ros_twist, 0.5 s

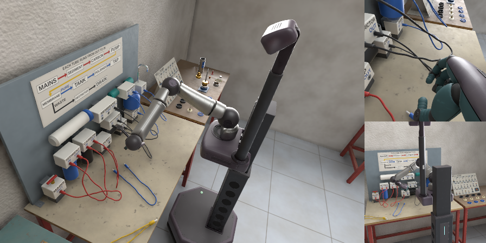R 535 216 191, 49 -7 -87, -15 -99 0, 16, tips 17 25 106, 17 68 108, 6 44 75, -10 40 66, -21 39 59. Base. Camera 44 1063 1161, 19 -76 -62, -93 -35 14

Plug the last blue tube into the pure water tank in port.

twist: {linear: {x: 0.011, y: 0.041, z: -0.212}, angular: {x: 0.00, y: -0.03, z: -0.03}}
gripper: {position: 0.016}
thumb: {thumb_x: 0.000, thumb_y: 0.000, thumb_z: 0.000}
index: {index_x: 0.000, index_y: 0.000, index_z: 0.000}
middle: {middle_x: 0.000, middle_y: 0.000, middle_z: 0.000}
ring: {ring_x: 0.000, ring_y: 0.000, ring_z: 0.000}
little: {little_x: 0.000, little_y: 0.000, little_z: 0.000}
cmd_vel: {linear: {x: 0.000, y: 0.000}, angular: {z: 0.000}}
